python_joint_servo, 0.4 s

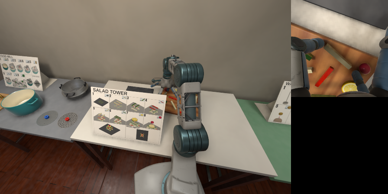R joints 21 -19 34 83 0 63 42, 662 -74 47, 0 0 -100, 72 -70 0, 96, tips 0 -57 157, 124 0 138, 0 57 157, -124 0 138. Torso joints 595. Base. Camera 21 154 670, 70 -8 -71, -12 -99 0
arm.servo_j([0.358, -0.323, 0.587, 1.450, 0.004, 1.108, 0.734])
arm.gripper.move(0.096)
arm.move_thumb(0.000, -0.057, 0.157)
arm.move_index(0.124, 0.000, 0.138)
arm.move_middle(0.000, 0.057, 0.157)
arm.move_ring(-0.124, 0.000, 0.138)
torso.move(0.595)
base.move(0.000, 0.000, 0.000)

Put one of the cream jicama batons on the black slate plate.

arm.servo_j([0.359, -0.323, 0.608, 1.466, 0.004, 1.068, 0.734])
arm.move_thumb(0.000, -0.058, 0.157)
arm.move_index(0.124, 0.000, 0.139)
arm.move_middle(0.000, 0.058, 0.157)
arm.move_ring(-0.124, 0.000, 0.139)
